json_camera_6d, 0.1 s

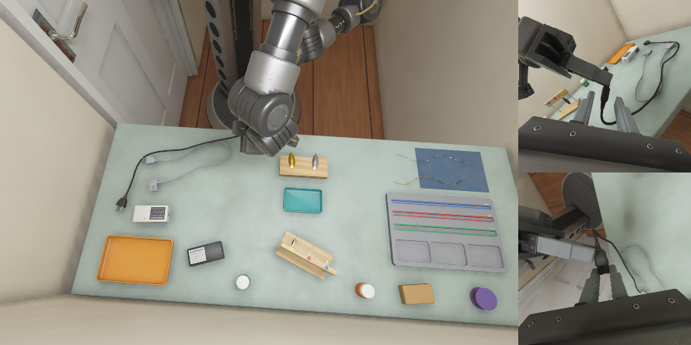R -44 -117 695, -33 -20 92, -7 98 18, 19. L -12 -137 719, -44 90 -7, -50 -18 84, 36. Camera 753, 1 -33 -94
{"right": {"position": [-0.044, -0.117, 0.695], "rotation": [0.941, 0.008, 0.338, -0.074, 0.980, 0.184], "gripper": 0.019}, "left": {"position": [-0.012, -0.137, 0.719], "rotation": [-0.745, -0.402, -0.533, -0.505, -0.184, 0.844], "gripper": 0.036}}

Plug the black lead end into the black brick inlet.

{"right": {"position": [-0.043, -0.118, 0.694], "rotation": [0.941, 0.008, 0.337, -0.074, 0.980, 0.184], "gripper": 0.000}, "left": {"position": [-0.018, -0.124, 0.718], "rotation": [-0.745, -0.399, -0.535, -0.506, -0.185, 0.842], "gripper": 0.036}}
